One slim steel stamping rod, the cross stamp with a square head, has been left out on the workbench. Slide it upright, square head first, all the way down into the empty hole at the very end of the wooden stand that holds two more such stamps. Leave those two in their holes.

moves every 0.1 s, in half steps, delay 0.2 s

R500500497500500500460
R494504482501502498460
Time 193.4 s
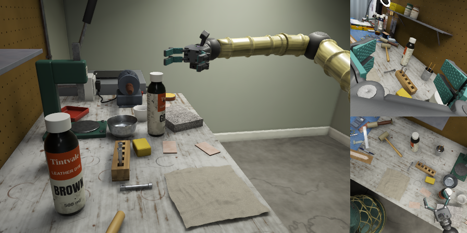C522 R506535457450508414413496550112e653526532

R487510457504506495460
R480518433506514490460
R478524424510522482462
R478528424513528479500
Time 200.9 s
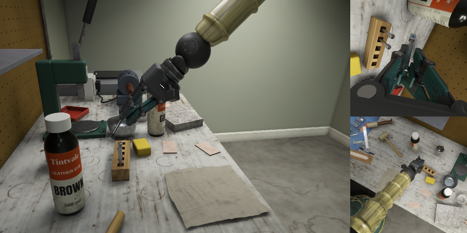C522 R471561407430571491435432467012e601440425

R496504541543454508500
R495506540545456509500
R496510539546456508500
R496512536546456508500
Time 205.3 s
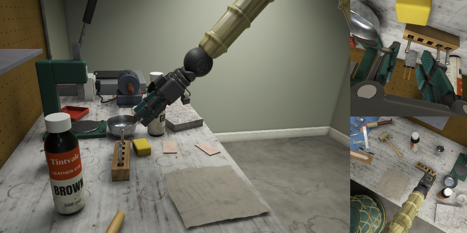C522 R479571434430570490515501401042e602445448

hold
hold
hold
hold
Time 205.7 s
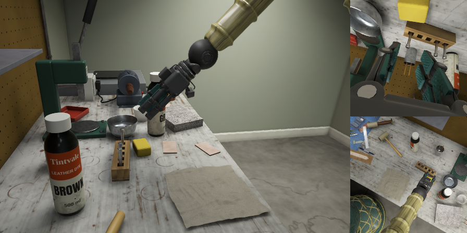C522 R481567434430571490515501401042e608443449

hold
R500500500
hold
hold
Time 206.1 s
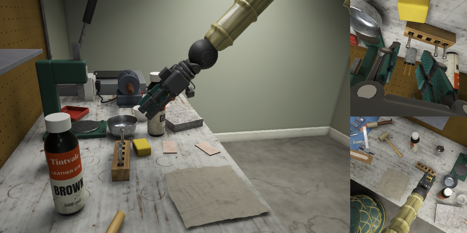C522 R481567434430571490515501401042e608443449

hold
hold
hold
hold
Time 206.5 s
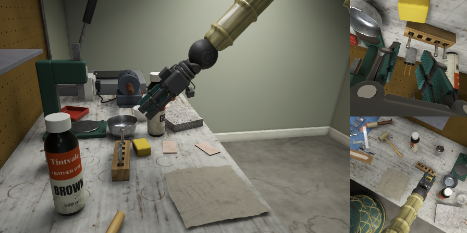C522 R481567434430571490515501401042e608443449

done
